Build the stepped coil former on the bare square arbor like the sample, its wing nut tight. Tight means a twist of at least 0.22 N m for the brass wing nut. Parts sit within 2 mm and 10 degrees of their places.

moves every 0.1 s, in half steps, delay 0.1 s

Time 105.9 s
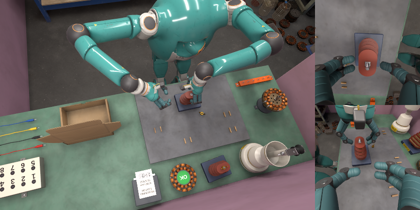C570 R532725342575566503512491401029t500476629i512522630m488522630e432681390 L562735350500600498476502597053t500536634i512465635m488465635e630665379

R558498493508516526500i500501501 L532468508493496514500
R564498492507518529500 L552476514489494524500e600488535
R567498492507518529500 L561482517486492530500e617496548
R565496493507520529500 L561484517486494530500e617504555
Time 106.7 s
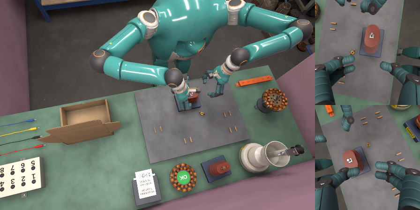C570 R557725339541591496488501401030t500476630i512523631m488523630e458681360 L582725355467592478465509593053t500536634i512465635m488465635e666665398

R564526492508520531500e608484453 L559486517488494529500
R564540492507518529500 L558482515486492530500
R558566493508516526500 L558486515486492530500
R551584493506514524500 L558490515486494530500
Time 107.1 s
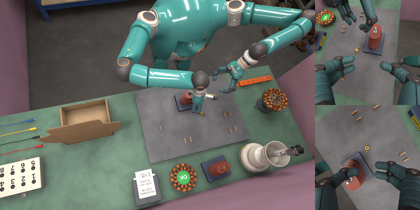C570 R570732337520598497474503403030t500476630i512523631m488523630e481678350 L595722358449579467458511590053t500536634i512465635m488465635e684671418

R548592493505512523500 L553488515487494528500
R544588495504512521500 L546488513489494524500
R537572495503510515500 L529492507493496514500
R526554495502508511500
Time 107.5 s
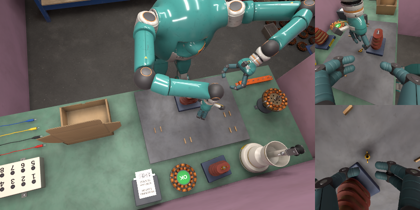C570 R580751336503600500465501406030t500476630i512523631m488523630e502685346 L606719361437565457452511587053t500536634i512465635m488465635e693676439

R512530497502504506500
hold
hold
hold
